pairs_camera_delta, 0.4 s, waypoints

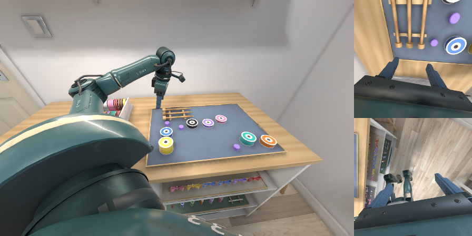R 458 110 -15, 0 80 60, 66 45 -60, 110. L -85 -83 594, -19 74 65, -9 64 -76, 72. Base. Head 49 37. Camera 1185, 0 -80 -60

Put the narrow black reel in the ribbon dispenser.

R: position x=+0 y=+0 z=+0 | L: position x=+133 y=+46 z=-26 rotation rx=+0.9 ry=-14.5 rz=+23.8 | base forward=+0 left=+0 turn_left=+0.0
